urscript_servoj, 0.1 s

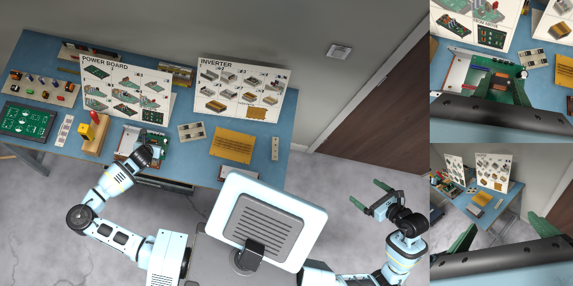R joints 41 65 28 113 -76 91 -17, 428 -413 379, 59 58 -57, 71 -71 1, 110. L joints 76 81 -61 114 -118 56 38, 522 439 144, 60 -1 -80, -1 -100 1, 42. Torso joints 448. Base. Camera -7 157 1738, 35 1 -94, 19 -98 6
servoj([0.7213, 1.1413, 0.4912, 1.9772, -1.3239, 1.5867, -0.2898]) # right
rq_move(0) # right
servoj([1.3303, 1.4180, -1.0573, 1.9883, -2.0644, 0.9760, 0.6664]) # left
rq_move(159) # left
set_torso([0.448])
set_base([0.000, 0.000, 0.0000])

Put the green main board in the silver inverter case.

servoj([1.2913, 1.4576, -1.0591, 1.8654, -1.9711, 0.8592, 0.5058]) # left
rq_move(182) # left
